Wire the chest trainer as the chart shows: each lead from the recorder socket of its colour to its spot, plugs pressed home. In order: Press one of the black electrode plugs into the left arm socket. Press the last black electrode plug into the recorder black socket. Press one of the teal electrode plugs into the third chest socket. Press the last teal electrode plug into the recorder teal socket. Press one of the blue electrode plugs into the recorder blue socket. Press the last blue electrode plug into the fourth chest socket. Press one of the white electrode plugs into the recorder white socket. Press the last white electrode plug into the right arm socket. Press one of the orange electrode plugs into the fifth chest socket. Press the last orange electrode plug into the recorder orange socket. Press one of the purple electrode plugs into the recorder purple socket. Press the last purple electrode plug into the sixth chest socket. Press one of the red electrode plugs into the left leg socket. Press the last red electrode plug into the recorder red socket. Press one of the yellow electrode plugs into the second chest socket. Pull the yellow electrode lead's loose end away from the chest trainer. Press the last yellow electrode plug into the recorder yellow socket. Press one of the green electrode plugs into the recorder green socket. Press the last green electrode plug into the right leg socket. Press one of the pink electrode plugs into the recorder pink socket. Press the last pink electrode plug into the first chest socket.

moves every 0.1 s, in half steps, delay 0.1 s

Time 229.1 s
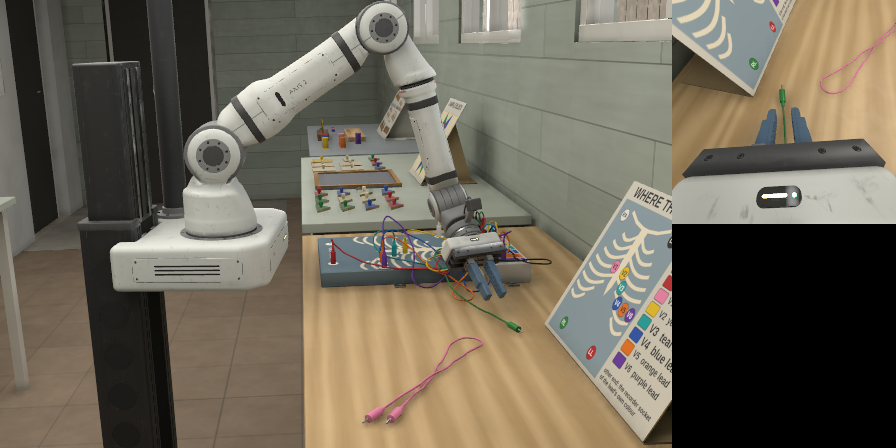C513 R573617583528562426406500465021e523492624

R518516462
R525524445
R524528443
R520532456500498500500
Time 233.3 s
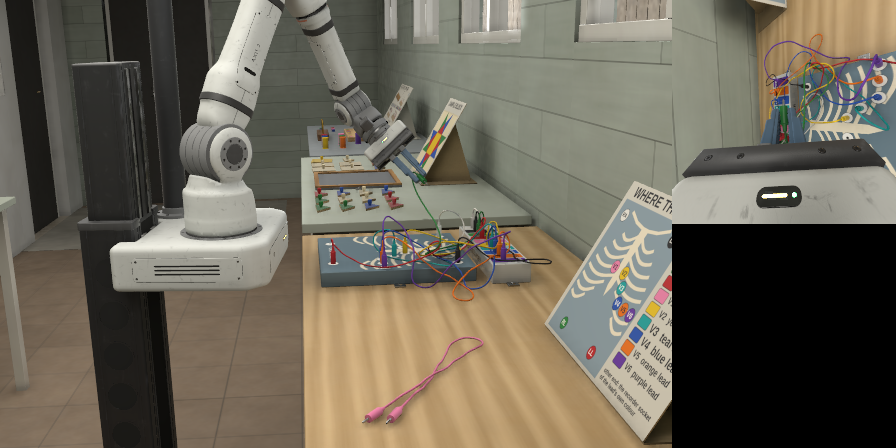C513 R544574673564567462429570503011e469459654

R437506559551548479500
R438508549550550480500
R439510539547550483500
R440512532546552484500
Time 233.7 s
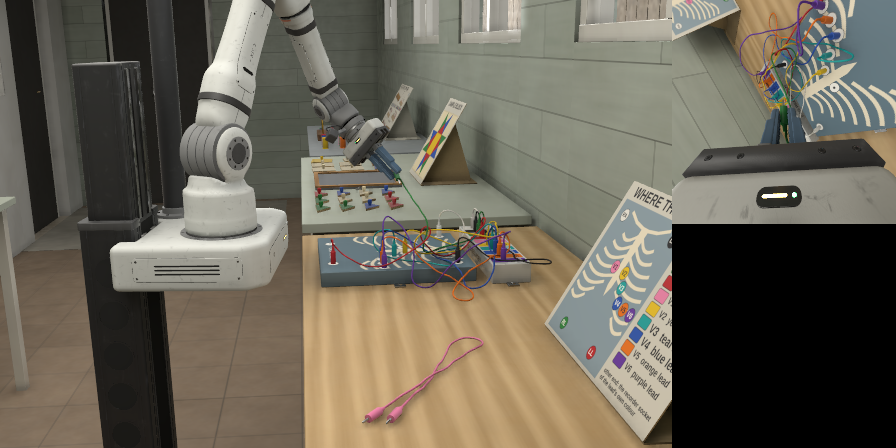C513 R531575685563570465449570549011e464459658

R441514525544554483500
R442516521543556485500
R442516518541556483500
R440516516540556485500
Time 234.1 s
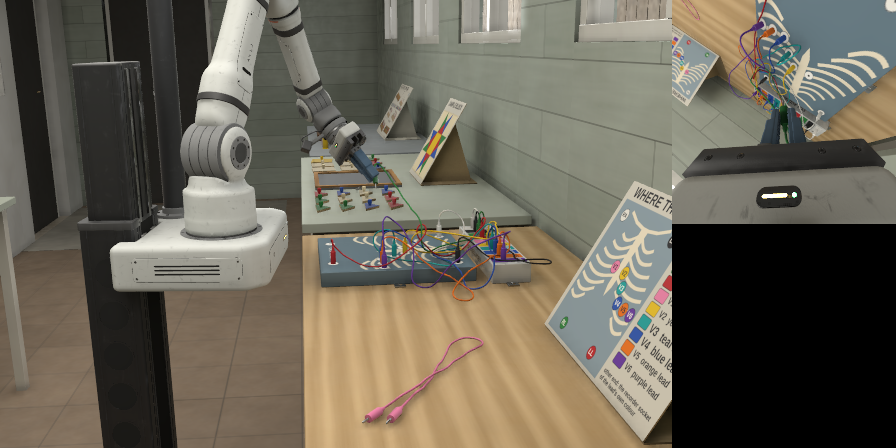C513 R519578690558573464482554582011e460459661

R441516515539558484500
R441516515537558482500
R441522515536558481500
R440532516534558482500
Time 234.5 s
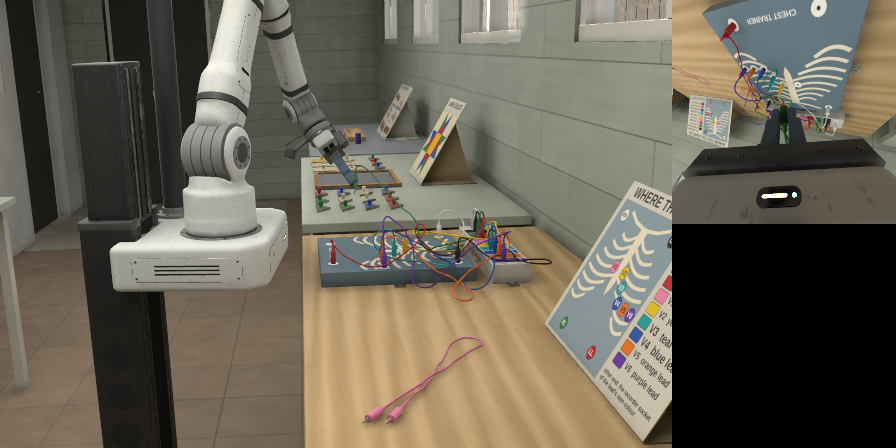C513 R507582693553576462524529593011e456461664

R443552516532558483500
R450570514529552483500
R464586511520538486500
R478592507514524494500
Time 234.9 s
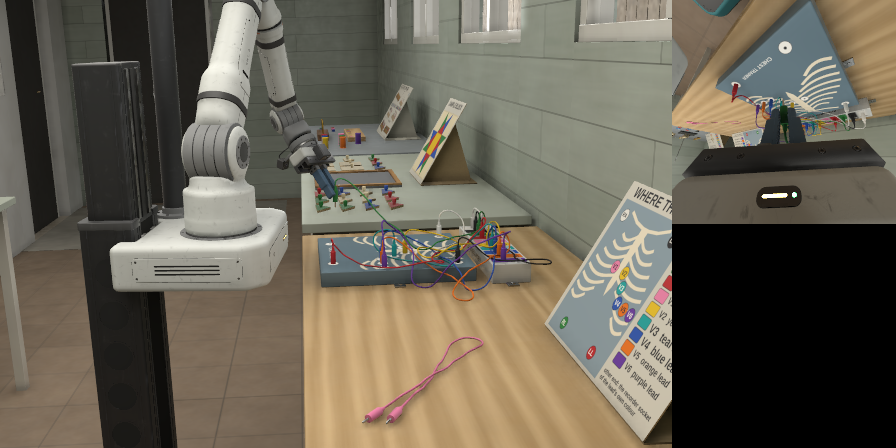C513 R496593696548578459560505580011e455467676

R489584504507512498500
R496566502
R500536500
hold
